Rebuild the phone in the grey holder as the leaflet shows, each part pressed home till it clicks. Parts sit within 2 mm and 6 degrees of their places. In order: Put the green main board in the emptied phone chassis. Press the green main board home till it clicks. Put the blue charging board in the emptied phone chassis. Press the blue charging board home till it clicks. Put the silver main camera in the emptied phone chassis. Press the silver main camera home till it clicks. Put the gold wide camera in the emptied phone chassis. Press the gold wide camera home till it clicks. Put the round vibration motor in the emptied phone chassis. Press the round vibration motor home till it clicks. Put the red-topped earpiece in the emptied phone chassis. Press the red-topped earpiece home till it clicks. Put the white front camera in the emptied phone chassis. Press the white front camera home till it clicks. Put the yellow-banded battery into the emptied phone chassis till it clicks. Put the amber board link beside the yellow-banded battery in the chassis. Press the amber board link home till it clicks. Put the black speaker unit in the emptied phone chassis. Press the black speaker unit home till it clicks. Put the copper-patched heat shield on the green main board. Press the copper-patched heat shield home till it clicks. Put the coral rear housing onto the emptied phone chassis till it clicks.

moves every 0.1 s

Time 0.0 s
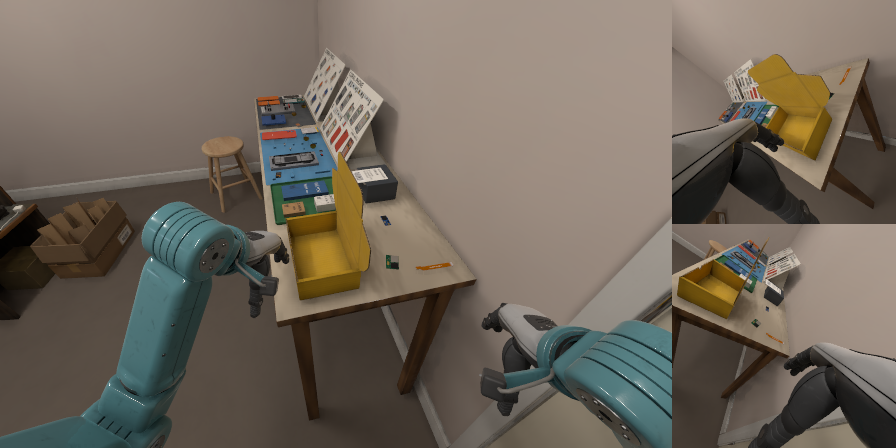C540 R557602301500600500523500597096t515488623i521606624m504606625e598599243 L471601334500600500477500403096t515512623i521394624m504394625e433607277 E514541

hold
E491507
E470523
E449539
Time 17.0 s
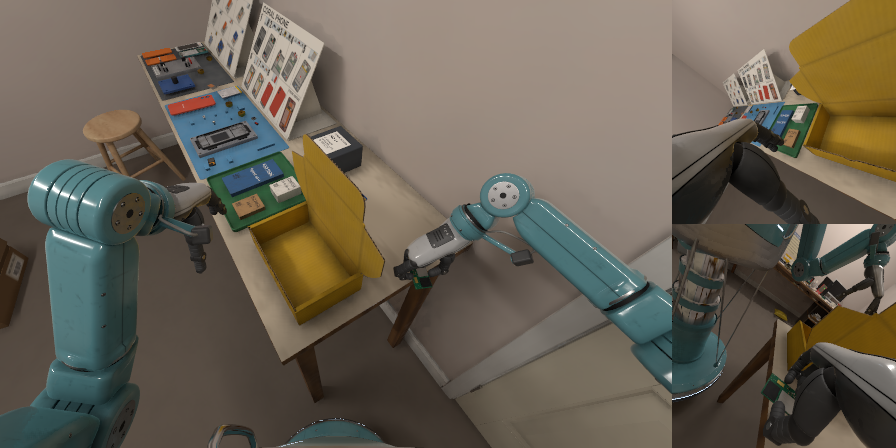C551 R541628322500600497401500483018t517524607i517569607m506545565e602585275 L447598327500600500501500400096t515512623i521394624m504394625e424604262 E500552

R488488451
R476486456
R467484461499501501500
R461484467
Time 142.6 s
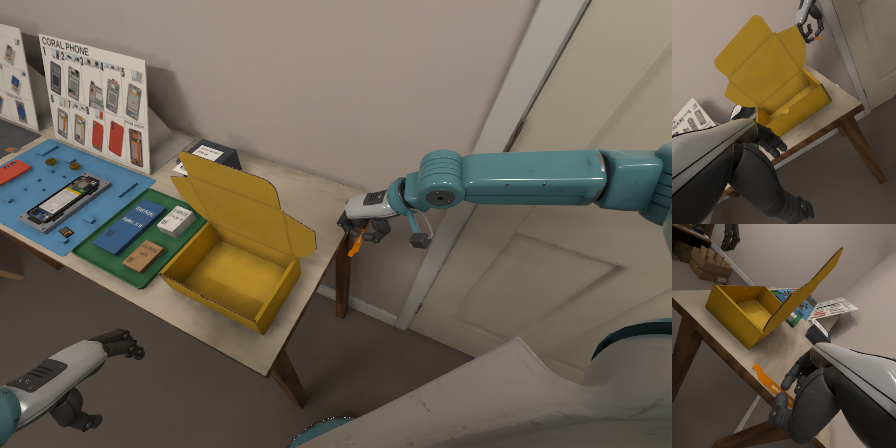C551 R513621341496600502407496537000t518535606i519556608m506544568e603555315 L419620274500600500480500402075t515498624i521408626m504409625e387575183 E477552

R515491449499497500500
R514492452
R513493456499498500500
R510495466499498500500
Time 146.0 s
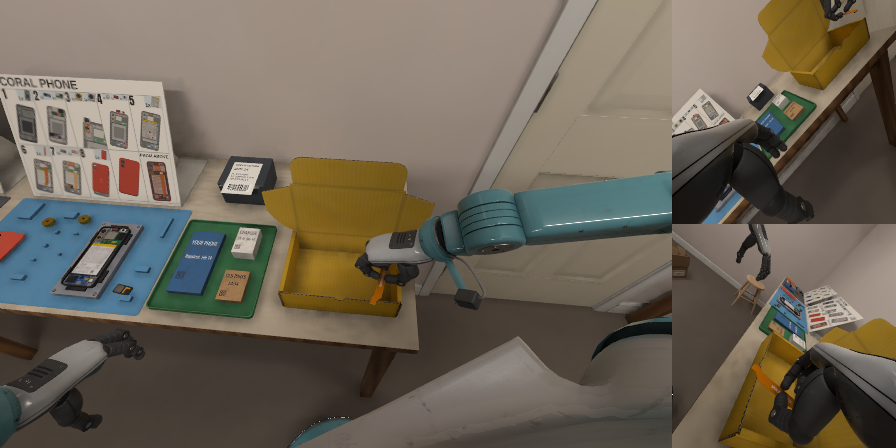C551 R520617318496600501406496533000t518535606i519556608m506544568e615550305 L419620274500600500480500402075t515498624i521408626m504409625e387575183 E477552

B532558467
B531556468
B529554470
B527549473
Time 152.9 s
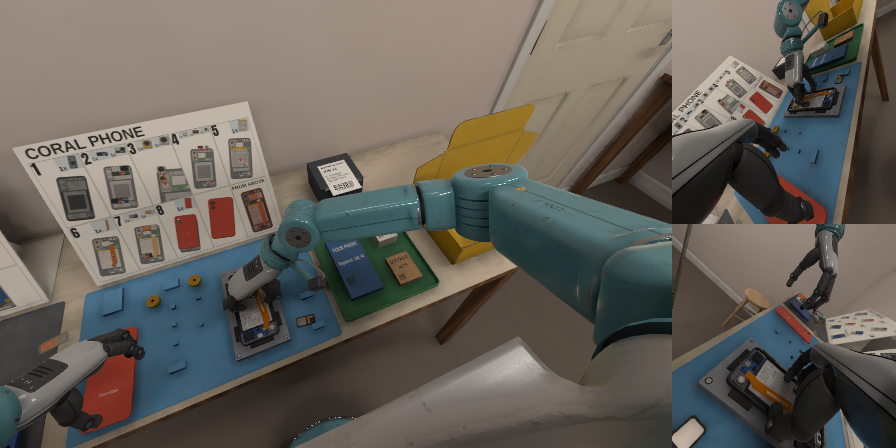C551 R460639314495600498407494465023t516523613i515579616m506543573e553573325 L419620274500600500480500402075t515498624i521408626m504409625e388575183 E477552

R505503502499500496500t497476503i499515501
R508498503498500494500t497477501i500503500
R513495505496501490500t498481501
R514488505495501487500t501502500i500495500
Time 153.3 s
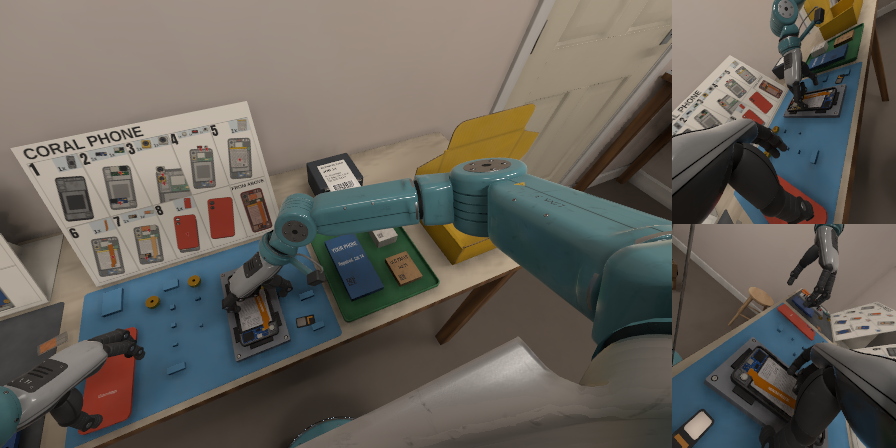C551 R462637315503600495406502465055t513499615i514595616m506544574e552571326 L419620274500600500480500402075t515498624i521408626m504409625e387575183 E477552

R518491506495501486500t502509501i500490500
R520497506496500487500t502510500i501484500
R517501505498500491500i502477501
Ri503472501
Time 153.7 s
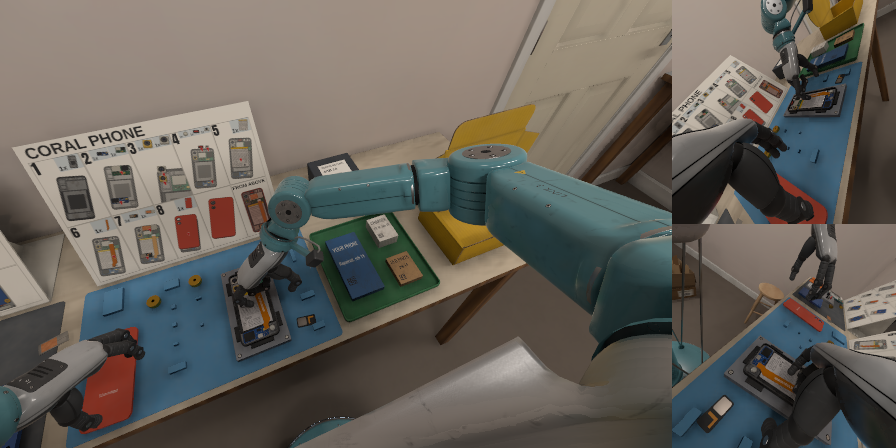C551 R469635317519598490407515465042t515508615i515587616m506544574e550567328 L419620274500600500480500402075t515498624i521408626m504409625e388575183 E477552

Rt499501500i501495500
Ri500503500
R500500500
R499503500
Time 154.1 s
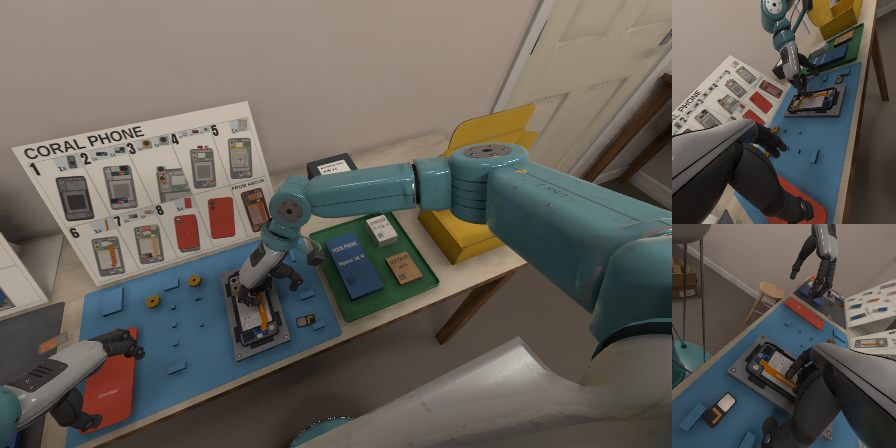C551 R470635317520597490407516465039t514509616i515583616m506544574e550567328 L419620274500600500480500402075t515498624i521408626m504409625e387575183 E477552

R497509499t501500500
R496512498
R498512498
R502512498499500499500
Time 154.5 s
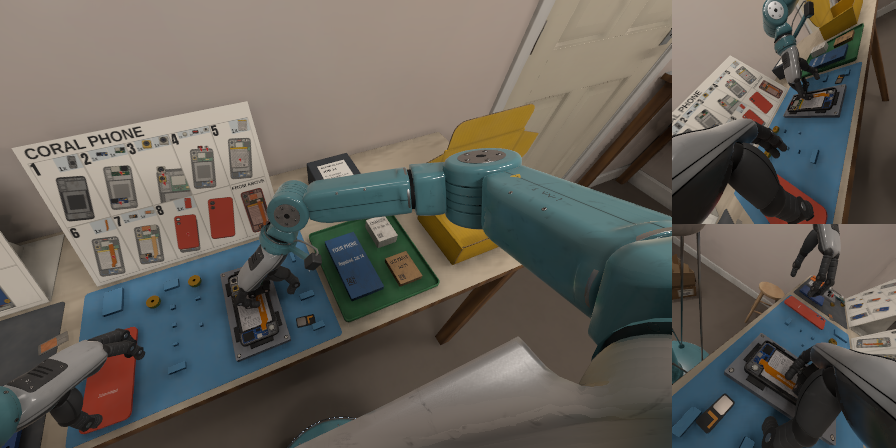C551 R468638316519598490407515465038t515509616i516580614m506544574e549569327 L418620274500600500480500402075t515498624i521408626m504409625e387575183 E477552

R503513499i499505503
R504512499500500498500i499507504
Ri499509504
Ri499511504
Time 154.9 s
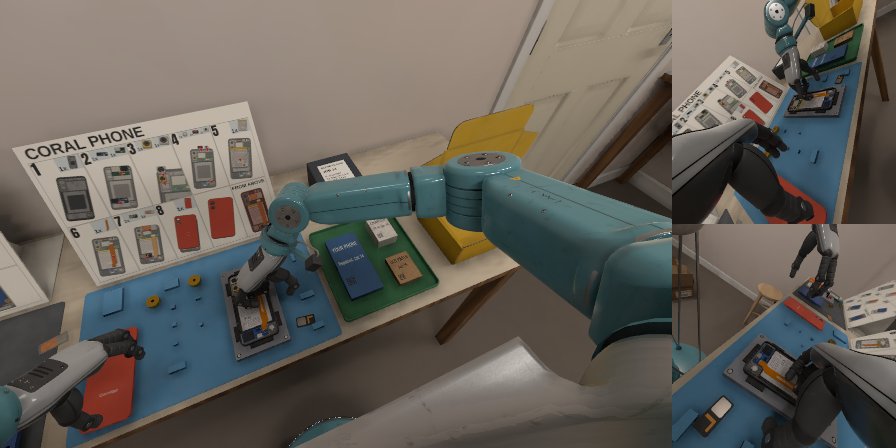C551 R467638316517598489407513466037t515509616i516578614m506544574e549570327 L418620274500600500480500402075t515498624i521408626m504409625e387575183 E477552

Ri499512504
Ri499513505
R504510499t500503496i499505498
R502500499500504498500t501509491i500496494
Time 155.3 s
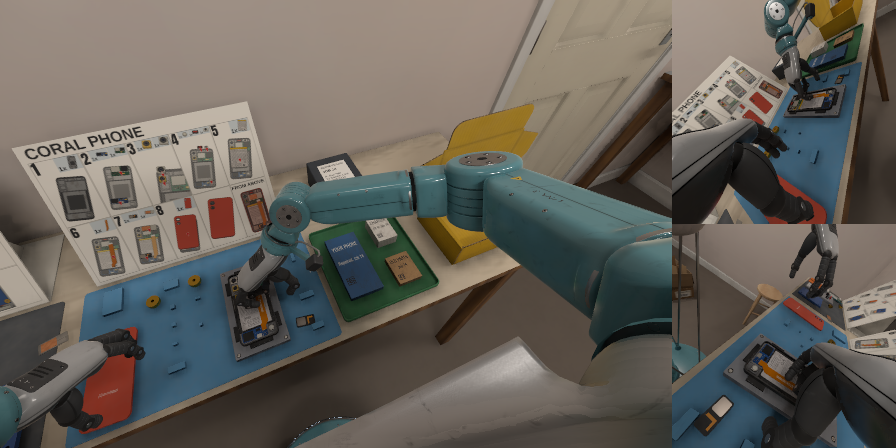C551 R468638316517598489407513466037t515510615i516579614m506544574e549570327 L418620274500600500480500402075t515498624i521408626m504409625e387575183 E477552

R500489499500509500500t502513491i501492493
R501481499502518503500t502511495i502489496
R506483497503526503500t501509498i501492498
R512490494503530502500t501502500i501495500
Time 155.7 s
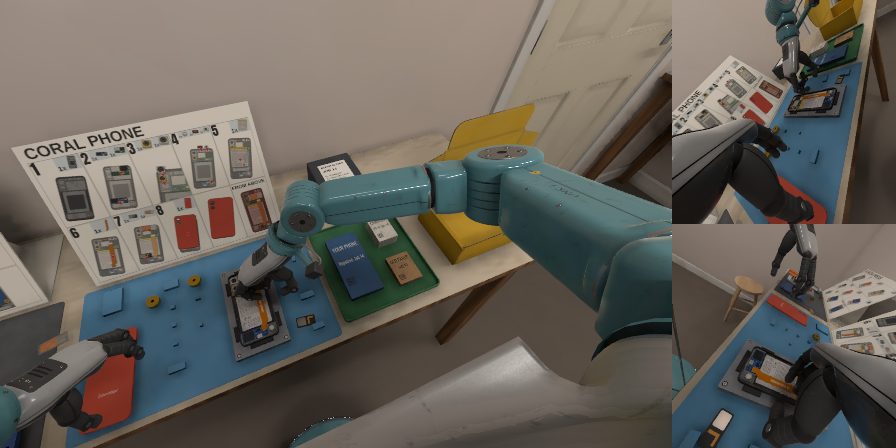C551 R469632315512599488401510489019t517523607i517570608m506544574e557568328 L419620274500600500480500402075t515498624i521408626m504409625e387575183 E477552

R513494493503531502500i500497500
R514496493504531503500t500499500i500498500
R514497492504531503500t500503500
R514499492504531502500t500502500
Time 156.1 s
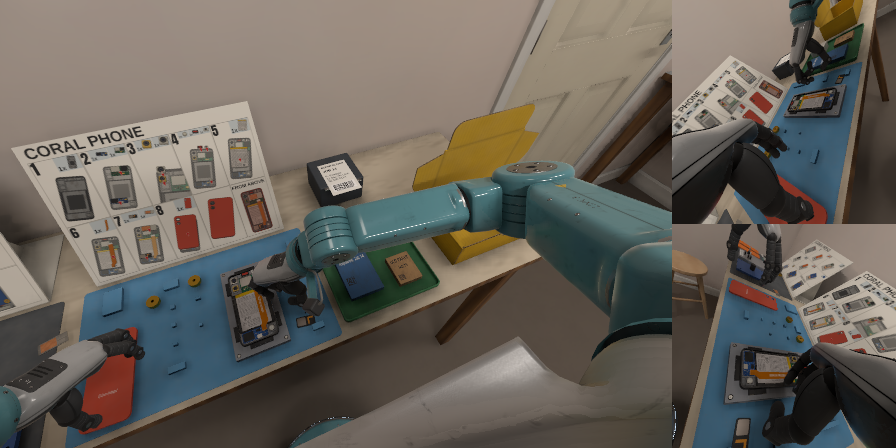C551 R474631312503599490406506533017t517524607i517567608m506544574e567573324 L418620274500600500480500402075t515498624i521408626m504409625e387575183 E477552

R514500493505531501500t500502499i501497499m500500499
R514501493505531500500t500501500i500499500m500500501
R513502493505531500500t500502499i500498499m500499500
R513504492505531499500t500501500i499501500m500500501e488523484
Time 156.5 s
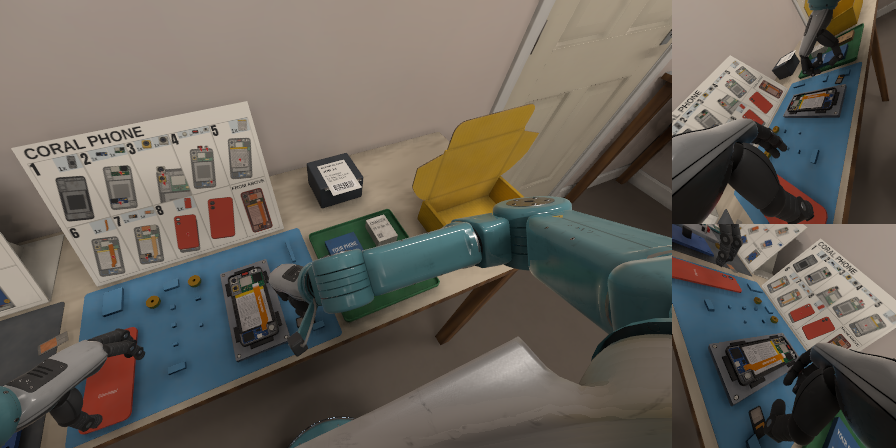C551 R480631310498600496429502571013t517526606i517566607m506544574e569583317 L419620274500600500480500402075t515498624i521408626m504409625e387575183 E477552

R512506493505530499500i500501500e484521484
R508510494504525498500
R504513496503518498500
R501510498502510499500
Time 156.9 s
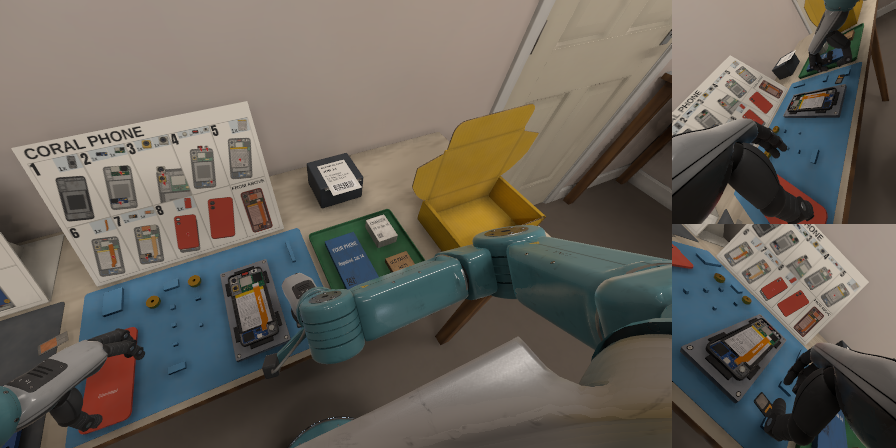C551 R484634308499600502459498591013t517527606i517566607m506544575e563591310 L419620274500600500480500402075t515498624i521408626m504409625e387575183 E477552

hold
hold
hold
R500508500
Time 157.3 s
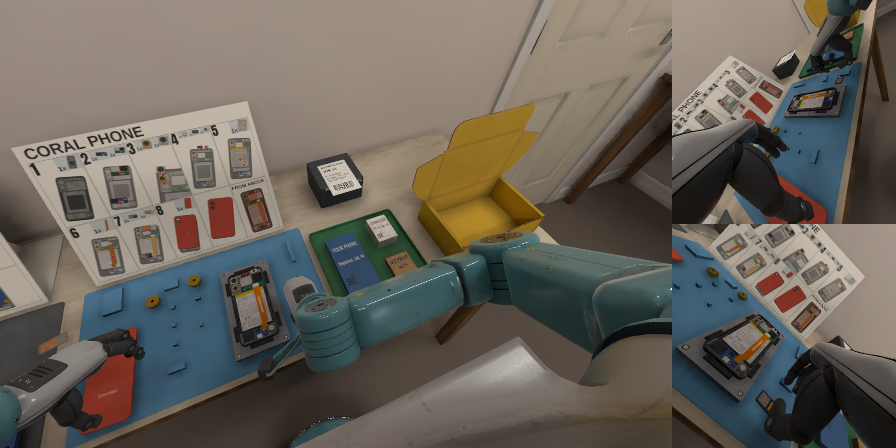C551 R484635307499600502462497593013t517527606i517566607m506544575e563592309 L419620274500600500480500402075t515498624i521408626m504409625e387575183 E477552

R500517500
R501521500
R501521500
R501518500
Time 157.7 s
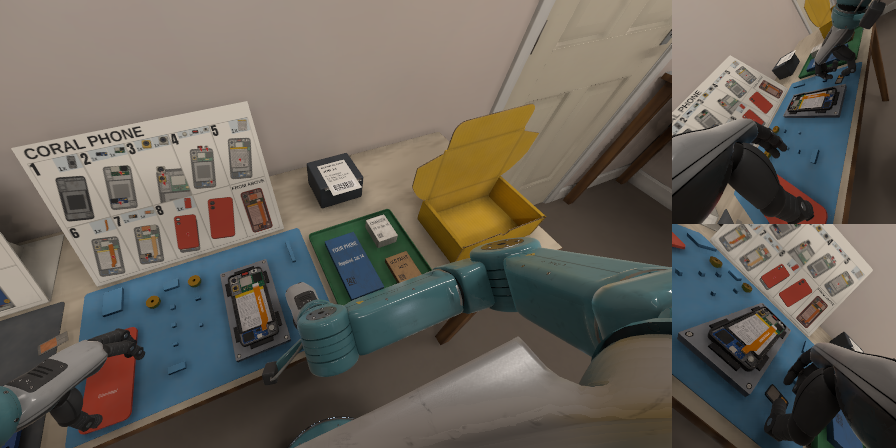C551 R484643308499600502462497593013t517527606i517566607m506544575e564593307 L419620274500600500480500402075t515498624i521408626m504409625e387575183 E477552

R500513500500500500500
hold
hold
hold
Rt501504501i500496501
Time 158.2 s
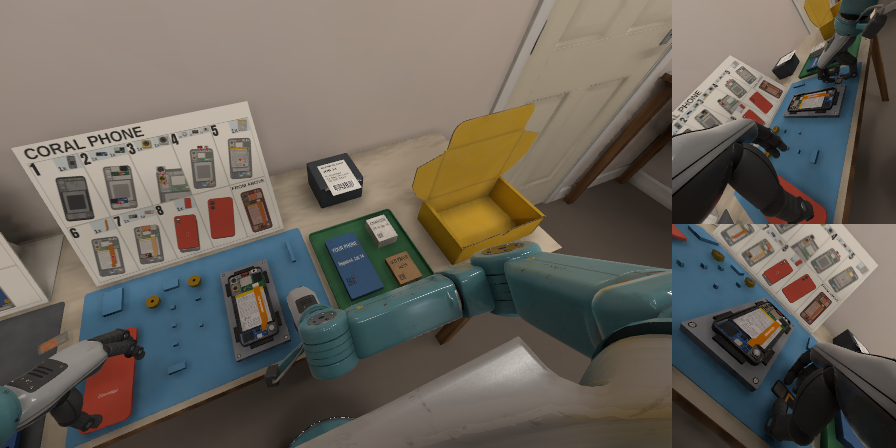C551 R484646308499600503462497593013t517527606i518566607m506544575e564594306 L418620274500600500480500402075t515498624i521408626m504409625e387575183 E477552

hold
Ri500495500
Rt501503500i501495500
Ri501495500
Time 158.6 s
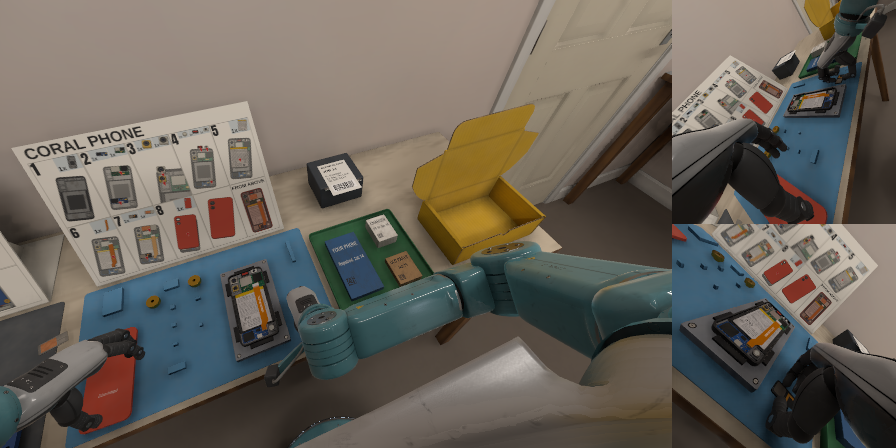C551 R484645308499600503462497593008t517530607i518562608m506544575e564594306 L418620274500600500480500402075t515498624i521408626m504409625e387575183 E477552

R501501500t500499499i500499499m500500499
Rt500501498i500497498m500500497
Rt500502498i500498498
R500501500t501504499i501497499m500500497
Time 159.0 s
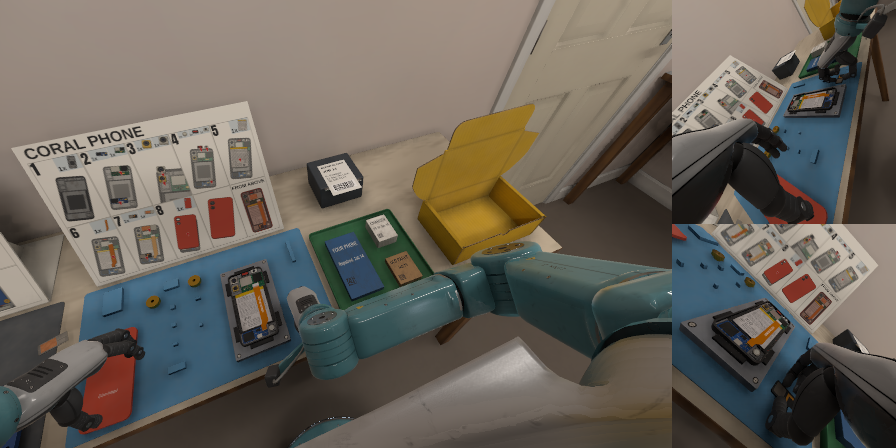C551 R484646308499600502462497593008t517530606i518562607m506544572e564594306 L419620274500600500480500402075t515498624i521408626m504409625e387575183 E477552

Rm500500497
Rm500500497
Ri500496499m500500497
hold
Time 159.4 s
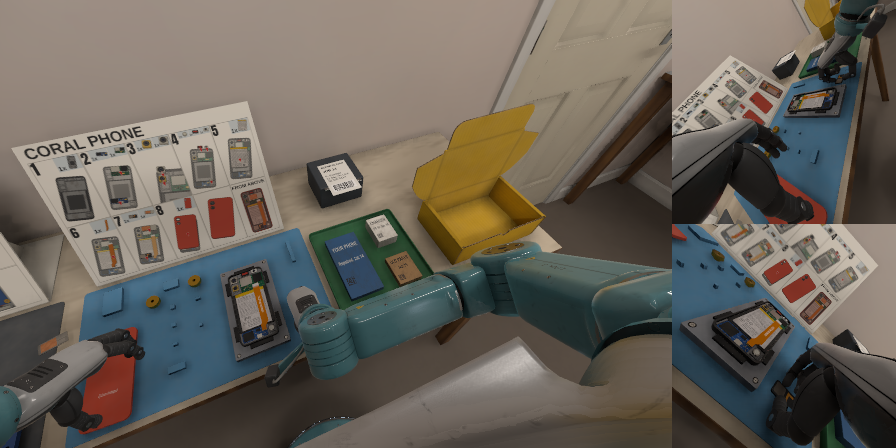C551 R484645308499600502462497593007t518531606i518562608m506544568e564594306 L418620274500600500480500402075t515498624i521408626m504409625e387575183 E477552

R500500500m500500497
R500496500
R500491500
R498484499m500501498
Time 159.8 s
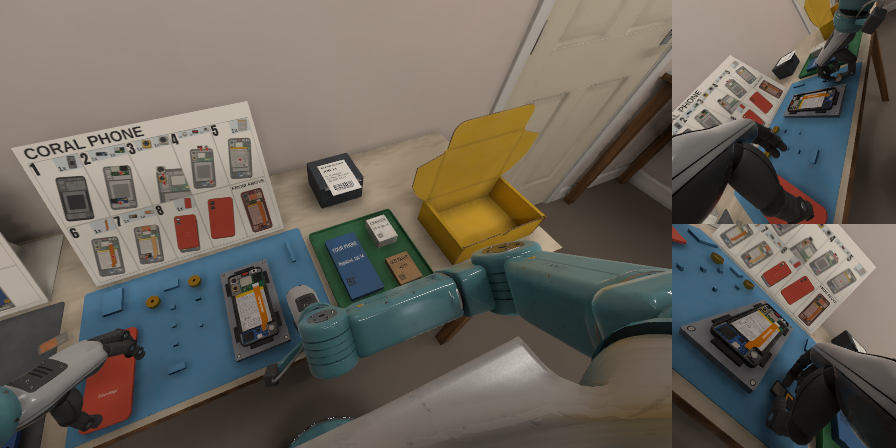C551 R484643307499600502462498593007t518531606i518562608m506544566e564594307 L419620274500600500480500402075t515498624i521408626m504409625e387575183 E477552

R494480498
R487479496
R479481494500499500500
R470487490e466501500
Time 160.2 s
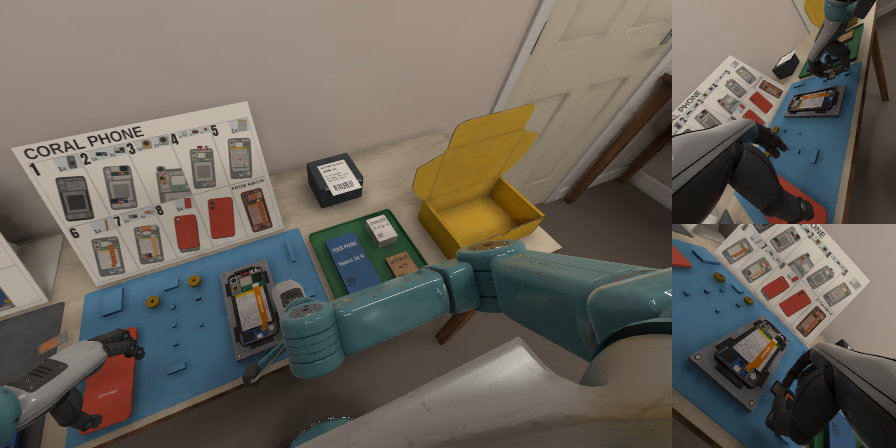C551 R478635305499600502462497592008t518531606i518562608m506545564e558594307 L418620274500600500480500402075t515498624i521408626m504409625e387575183 E477552

R463493488e459502496
R460499487e458503491
R462504487e463502488
R473510490500499500500
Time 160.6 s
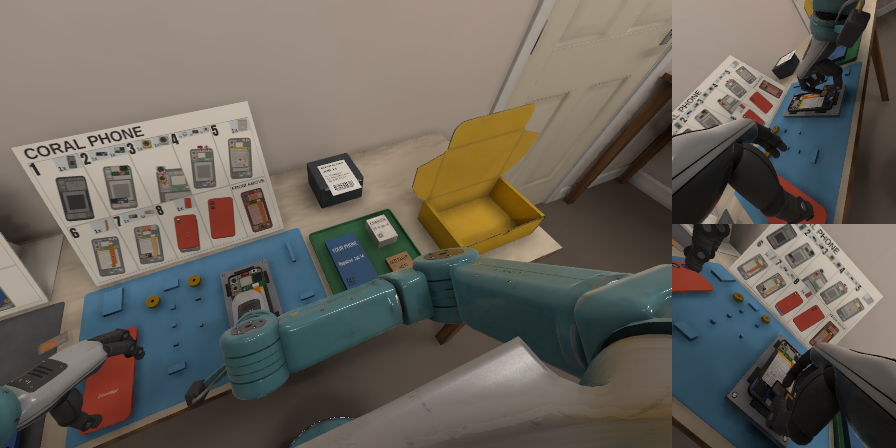C551 R462635300500600502461498592008t518531606i518562608m506545564e541595304 L419620274500600500480500402075t515498624i521408626m504409625e387575183 E477552

R485513495
R495509498
hold
R500500500
hold
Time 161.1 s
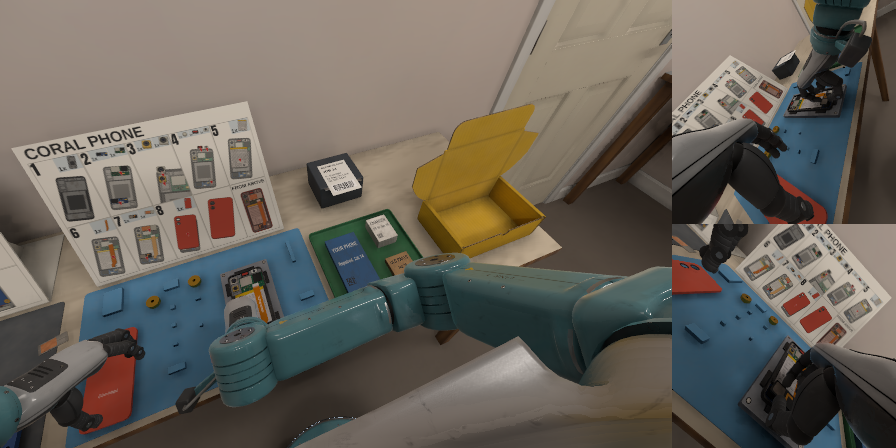C551 R460638299500600502461498592008t518531606i518562608m506545564e538595302 L419620274500600500480500402075t515498624i521408626m504409625e387575183 E477552

hold
R500503500499493502500
R500505500498488503500
R501505501499490502500
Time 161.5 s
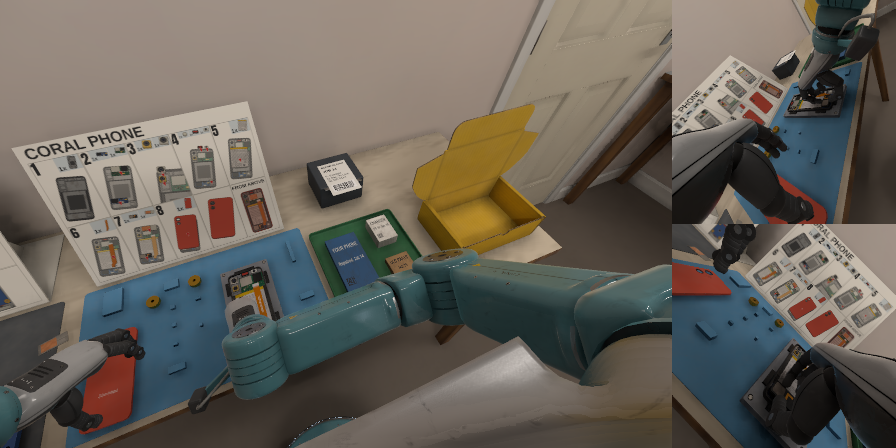C551 R460640299497600501451498587008t518531606i518562608m506545564e541595304 L418620274500600500480500402075t515498624i521408626m504409625e387575183 E477552

R500504501t499502499i501495498
R499503500
hold
hold
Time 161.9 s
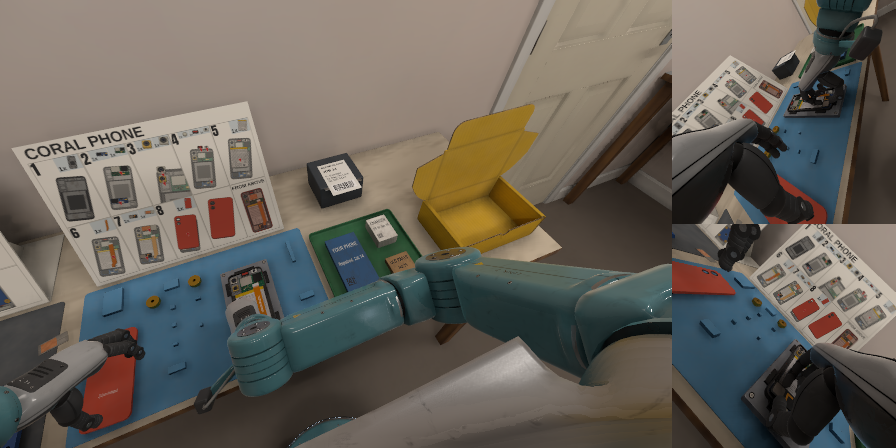C551 R459640299497600501450498586008t518531607i518562608m506545564e542595304 L418620274500600500480500402075t515498624i521408626m504409625e387575183 E477552

R501501500499500501500i501497499
Rt500501500i500499500
Rt500499500i500501500
R500500500499500500500t500498500
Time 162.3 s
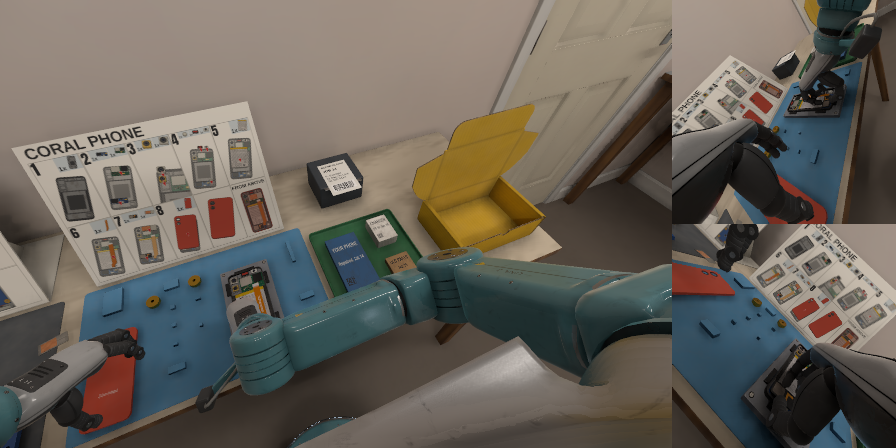C551 R460640299496600500450498586008t518531606i518562608m506545564e543595304 L418620274500600500480500402075t515498624i521408626m504409625e387575183 E477552

R500496500497500501500t500497500i500502499
R502490498495500501500t500496501i500503500
R506487493492500501500t499493500i499508500m500499504
R509488488488501501500t498489501i498512500m500499507
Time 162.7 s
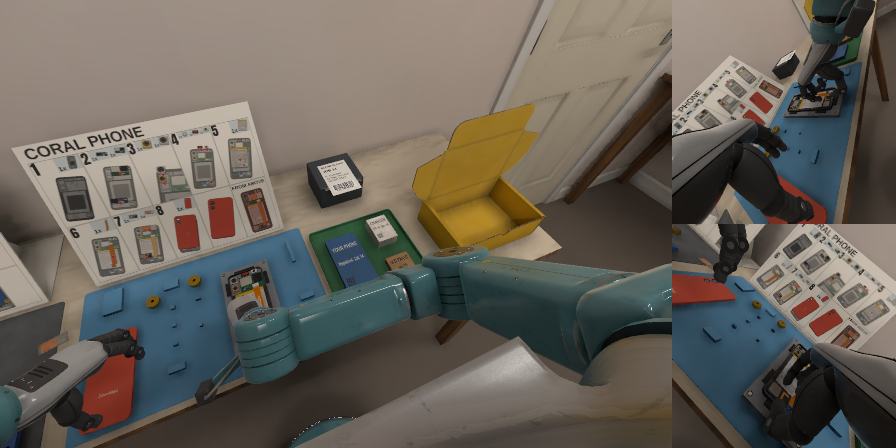C551 R461637297495599491450505586016t517525607i518568608m506544566e545595305 L419620274500600500480500402075t515498624i521408626m504409625e387575183 E477552

R511493485487501501500t497486505i497516504m500499507e511501502
R510497486489501501500t497487508i498514508m500500505
R506499492494500500500m500500503
Rm500500502
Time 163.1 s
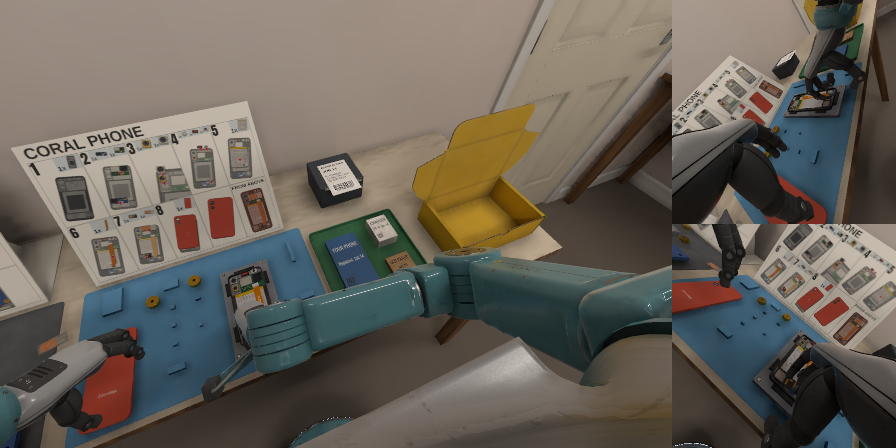C551 R465635292494597478450516585038t514511614i515584616m506544573e549595305 L419620274500600500480500402075t515498624i521408626m504409625e387575183 E477552

R500500499
Rt501499501m500500501
hold
R500502500
R499506499500500501500
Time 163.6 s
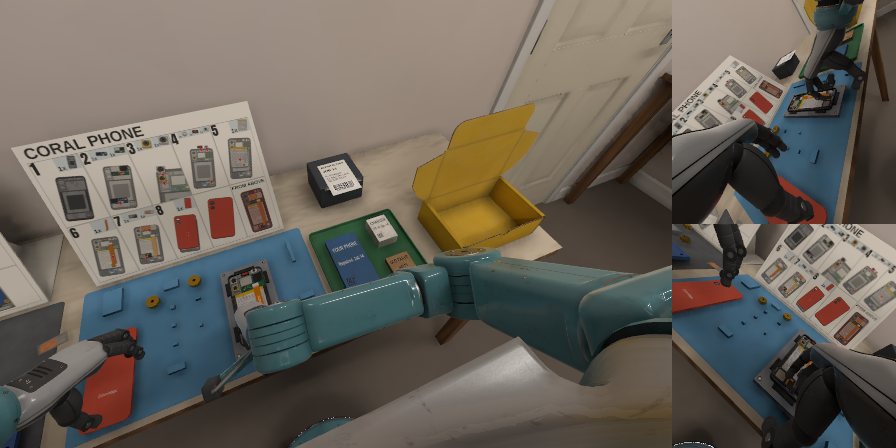C551 R464635292494597478450516585040t515509616i515584616m506544574e549595305 L419620274500600500480500402075t515498624i521408626m504409625e387575183 E477552

R498509498
R499510498
R500511498i500501501
R500511497499500499500i500502502
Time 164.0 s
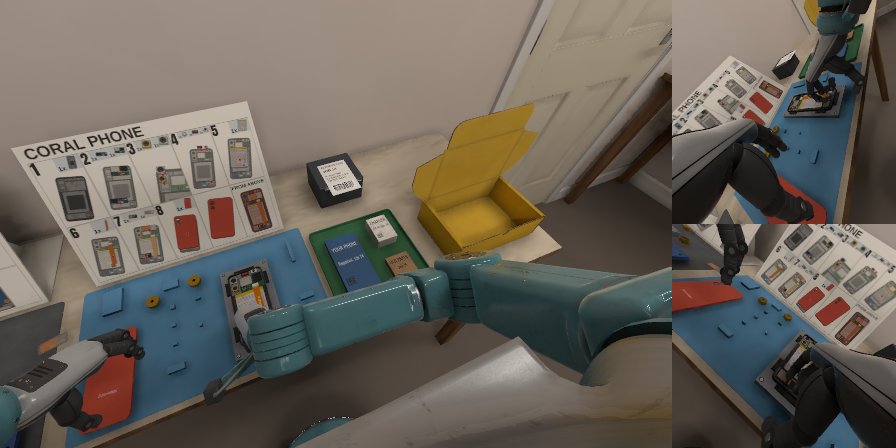C551 R463637292492598480450514586038t515509616i515582614m506544574e549596304 L418620274500600500480500402075t515498624i521408626m504409625e387575183 E477552

Ri500503503
R501510496i500504504
Ri501505504
hold
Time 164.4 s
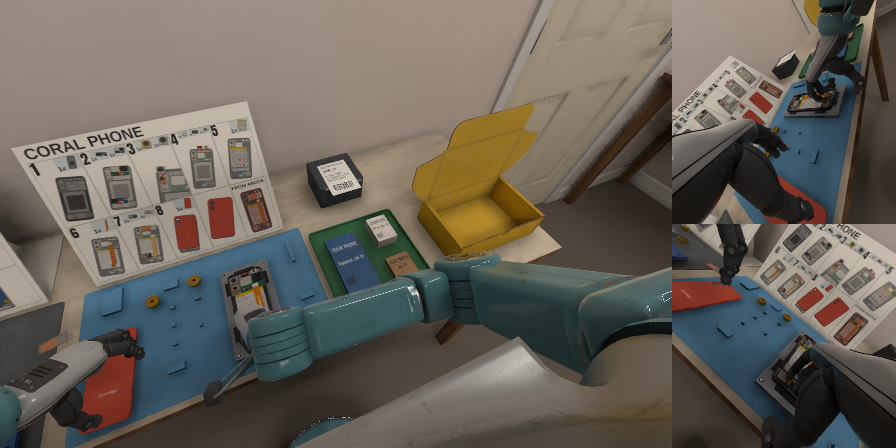C551 R463637292491598481451513586038t515509616i515582615m506544574e549596304 L418620274500600500480500402075t515498624i521408626m504409625e387575183 E477552

Ri501506504
Ri501507504
R501510496 Lt500501500i499498500m500505499
Ri502508504 Lt500505500i497493500m500525491
Lt500510500i495489499m501540473
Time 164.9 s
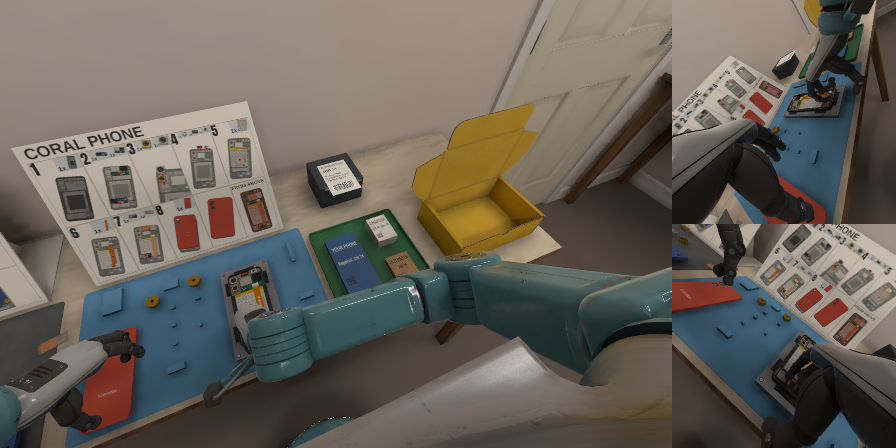C551 R463637292491598481451512586039t515509616i515582616m506544574e549596304 L418620274500600500480500402072t515501624i519403626m504425620e387575183 E477552

Ri502509503 Lt500512499i495489498m502539457
Ri502509503 Lt500509498m502522462
Ri502510503 Lm501508477
Lm500502491
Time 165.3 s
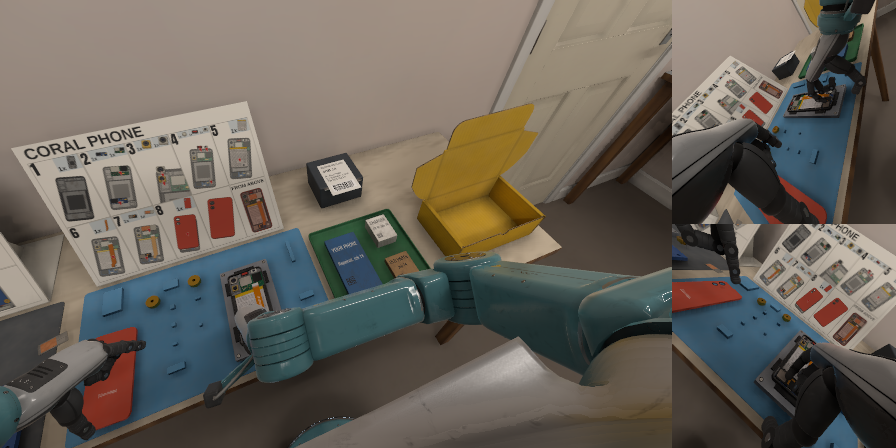C551 R463637292491598481451512586039t515509616i515582616m506544574e549596304 L418620274500600500480500402071t515512623i515395624m506456577e387575183 E477552

Ri502510503 Lt500501500m500501496
Ri502511503
hold
Lt500496501i500502501
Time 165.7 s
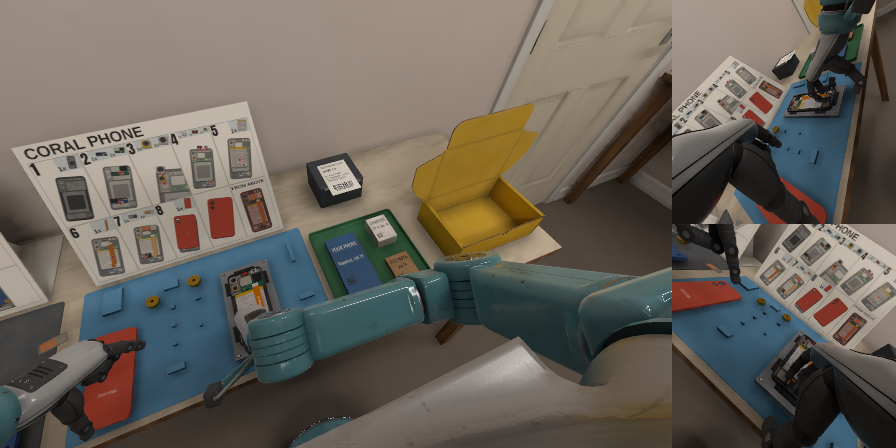C551 R463637292491598481451512586039t515509616i515583616m506544574e549596304 L418620274499600500480500402072t515512623i515395624m506456575e387575183 E477552

R500502499i502512503 L494501503500499500500t500489502i500511502
R501489501497497498500 L486503506500497500500t500489501i500517498
R509479508499495498500 L475505510500493500500t500488500
R523476514501492498500i499498499 L466506513500487500500t500490496i500510491
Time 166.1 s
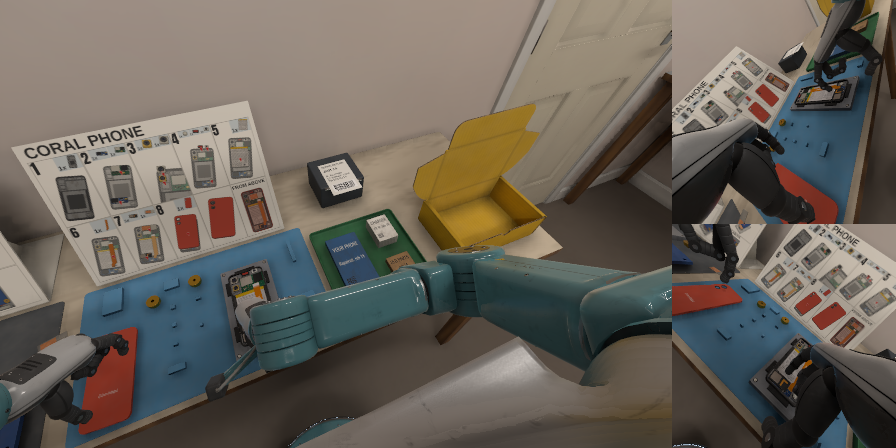C551 R467631293494598480447514584045t515509616i517594619m506544574e550595306 L412621277500600500487500401050t515499624i515412622m506456575e387574183 E477552

R537480518502490498500i498492498e537482521 L459507516501482500500t500489490i500510485
R545485521503489498500i498491498e549478520 L454509518501478500500t501488483i501511486
R549489523504489499500e557475515 L450510520501477500500t500491486i501510491
R550492523504488499500e561471509 L449510520501477500500t501490491i502510498
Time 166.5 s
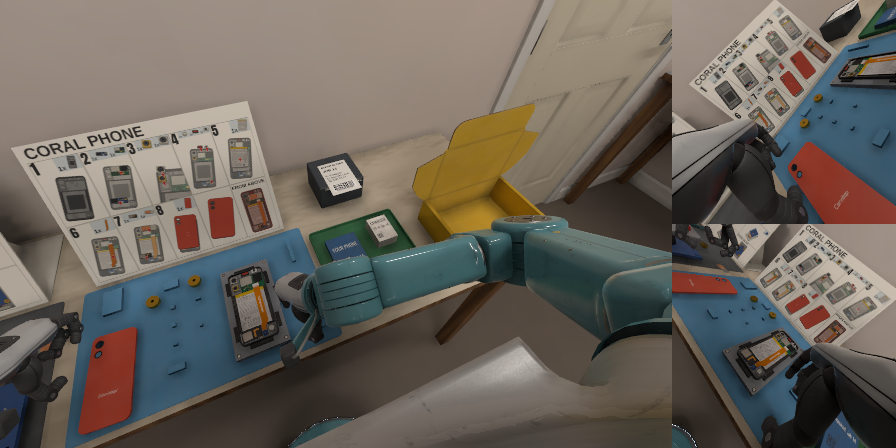C551 R486625303498599485435510575040t515509616i515585617m506544574e569586314 L392625284500600501518501402029t516485609i516426608m506456575e389579187 E477552

R550493523504488499500e562467504 L450511519500477501500t501489497i501505500
R550493523504488499500 L450511519500477501500t501490499i500505500
R550493523504489499500 L452512519501478501500t500499499i500501499m500500499
R550493523504489500500 L455513518501479501500t499500499i500504499m500500497
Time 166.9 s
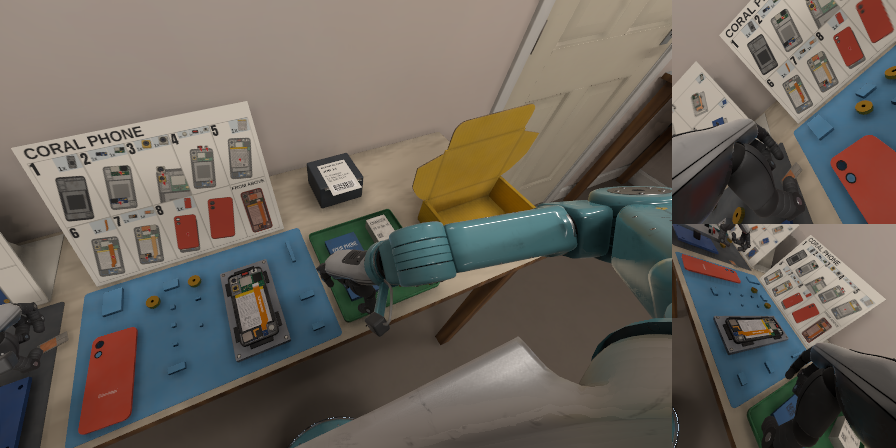C551 R507622313502600491423507563040t515509616i515585617m506544574e595571313 L371629292500600502548502412018t517476607i517431607m506456574e391586196 E477552

R549493523504489500500 L465516514500483501500t500501500i500502500m501500500
R547494522503489500500 L479517508500488501500t500497500m500500501
R539495518503492500500 L490513504t500499500i500502500m500500501
R529496513502495500500 L497506501500498501500t501496498i501505498m500500498
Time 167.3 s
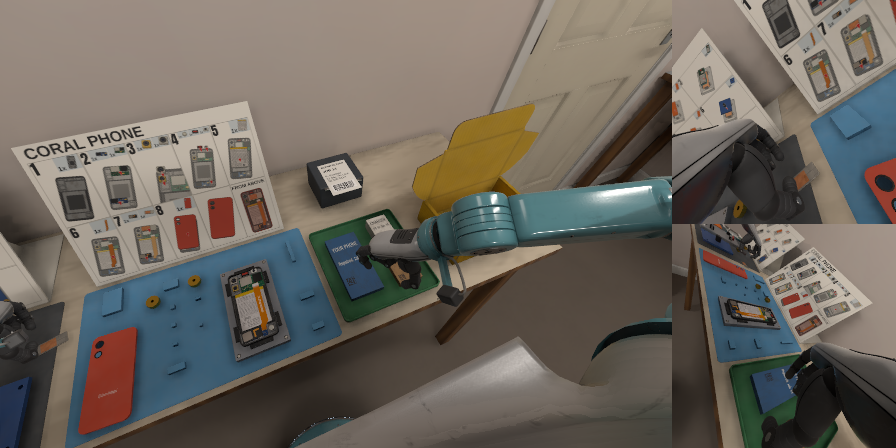C551 R524620321502600497415503553040t515509616i515585617m506544574e613553305 L363635295499600502560502420015t517475606i517433608m506456574e393590204 E477552

R517498508501497500500 L500502500500499501500t501500500i500501500m500500501
R507499504 L500501500t501499500i500498500m500500501
Lt500500501
hold
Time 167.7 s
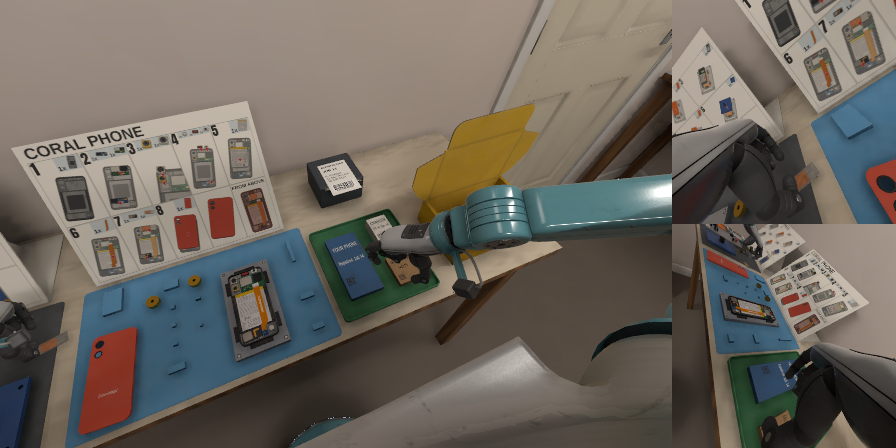C551 R527619323502600497414503551040t515509616i515585617m506544574e617549302 L363635295499600501561502421014t517474606i517433607m506457574e394590204 E477552

hold
L500508500
L500516500
L501521500500501500500
